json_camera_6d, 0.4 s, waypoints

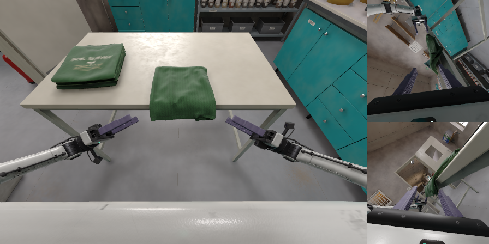R 195 -7 531, -87 -48 8, 6 5 100, 73. L -207 -11 531, 88 -46 6, -4 5 100, 73. Base. Head 0 55. Camera 1225, 0 -57 -82
{"right": {"position": [0.195, -0.007, 0.531], "rotation": [0.482, -0.876, 0.017, 0.058, 0.052, 0.997], "gripper": 0.073}, "left": {"position": [-0.207, -0.011, 0.531], "rotation": [0.465, 0.885, -0.026, -0.043, 0.052, 0.998], "gripper": 0.073}, "base": [0.000, 0.000, 0.000], "head": [-0.001, 0.958]}

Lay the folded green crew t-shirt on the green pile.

{"right": {"position": [0.191, -0.010, 0.542], "rotation": [0.563, -0.824, 0.067, 0.009, 0.087, 0.996], "gripper": 0.076}, "left": {"position": [-0.201, -0.012, 0.542], "rotation": [0.546, 0.835, -0.071, 0.001, 0.084, 0.996], "gripper": 0.076}, "base": [0.000, 0.000, 0.000], "head": [-0.001, 0.957]}
